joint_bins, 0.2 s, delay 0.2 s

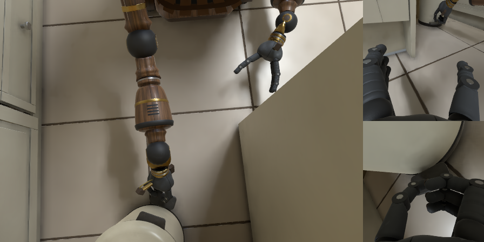R joints 43 -5 45 -9 -47 144, 825 -194 71, 65 -4 -76, -58 -68 -46, 0, tips 0 0 145, 23 11 108, 0 11 108, -23 11 108. L joints -35 20 120 90 -24 13, 424 185 120, 81 -54 -22, -55 -84 2, 126, tips 0 76 145, 23 -74 147, 0 -74 147, -23 -74 147. Torso joints 24. Camera 736 -113 1069, -18 1 -98, 9 100 -1

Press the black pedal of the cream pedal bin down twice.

131 128 116 127 137 130 0 128 128 128 128 128 128 128 128 128 128 128 128 128 128 128 128 128 128 255 128 128 128 128 128 128 128 128 128 128 128 128 128
